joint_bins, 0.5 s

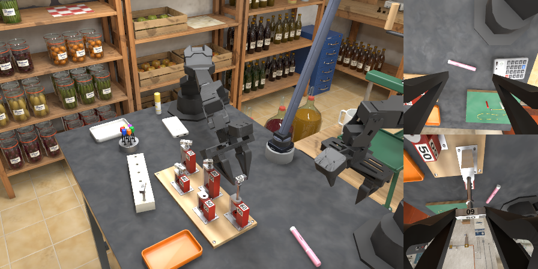R joints 61 43 45 19 56 -30, 333 141 162, 4 64 -76, -100 8 1, 39. L joints 37 -33 122 0 90 33, 210 356 211, 0 0 -100, 6 100 0, 66. Camera 807 614 733, -50 -67 -55, -81 59 1

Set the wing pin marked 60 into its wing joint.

122 132 128 154 129 85 113 128 128 128 128 128 128 255
